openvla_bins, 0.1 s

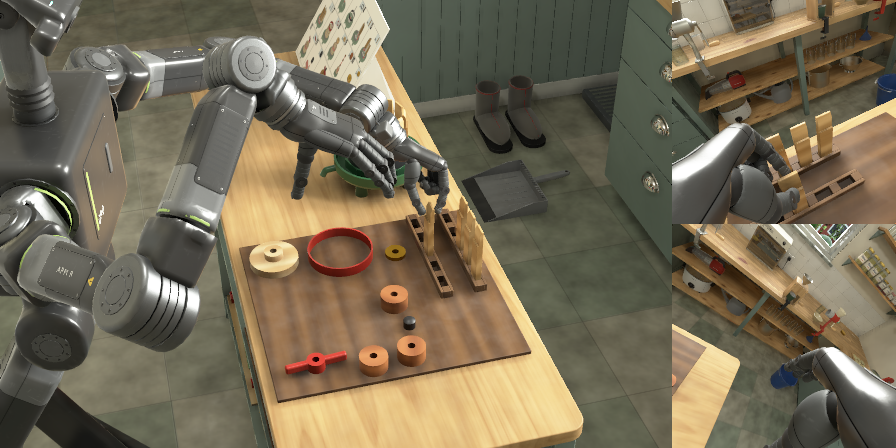R 7 -50 1432, 11 82 57, 99 -12 -2, 96, tips 15 -12 123, 21 106 124, 4 106 125, -13 107 122, -28 104 102. L 175 -31 2025, 10 96 25, -99 12 -10, 5, tips 15 -32 124, 16 -61 125, 7 -43 74, -10 -40 66, -22 -39 59. Base. Camera 1357, -4 -79 -62

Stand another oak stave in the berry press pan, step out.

128 128 128 128 128 128 255 128 128 128 128 128 128 128 128 128 128 128 128 128 128 128 128 128 128 128 128 128 0 128 126 128 128 129 128 128 128 128 128 128 128 128 128 128 128 128 128
